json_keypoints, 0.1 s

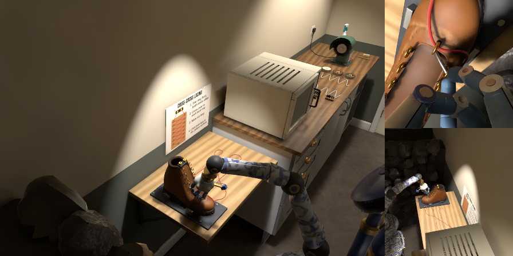R 611 78 924, 33 -12 -94, 16 98 -7, 13, tips 0 28 100, 7 3 146, -7 4 146. Base. Camera 121 1125 2038, 38 -75 -54, -87 -48 5
{"arm": {"points": [571.8, 91.9, 1036.5, 608.4, 61.3, 925.2, 613.8, 93.7, 922.9], "thumb": [0.0, 28.1, 100.5], "index": [6.7, 2.8, 146.0], "middle": [-7.1, 3.7, 146.3]}, "base": [0.0, 0.0, 0.000]}

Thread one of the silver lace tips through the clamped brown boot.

{"arm": {"points": [564.9, 51.5, 1036.2, 607.0, 57.0, 922.9, 608.7, 86.7, 929.1], "thumb": [0.0, 26.9, 98.8], "index": [5.5, 2.6, 145.3], "middle": [-5.2, 3.5, 145.0]}}
